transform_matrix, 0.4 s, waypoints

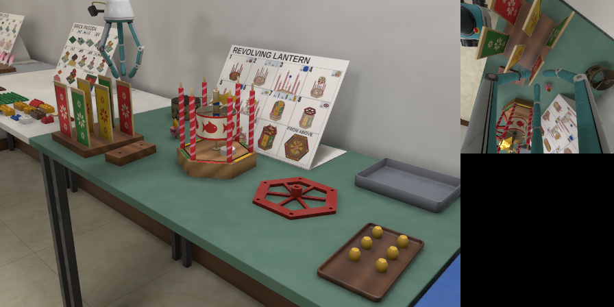R 583 -175 204, 0 0 -100, 91 -42 0, 30, tips 0 -22 199, 18 11 199, -19 10 199. Base. Camera -477 -921 448, 87 34 -36, 37 -93 1
matrix: 0.416 0.909 0.002 0.583 0.909 -0.416 0.000 -0.175 0.001 0.001 -1.000 0.204; gripper: 0.030; thumb: 0.000 -0.022 0.199; index: 0.018 0.011 0.199; middle: -0.019 0.010 0.199
base: 0.000 0.000 0.000

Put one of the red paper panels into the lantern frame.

matrix: 0.412 0.911 -0.001 0.582 0.911 -0.412 0.001 -0.176 0.000 -0.001 -1.000 0.186; gripper: 0.022; thumb: 0.000 -0.018 0.199; index: 0.014 0.009 0.199; middle: -0.015 0.008 0.199
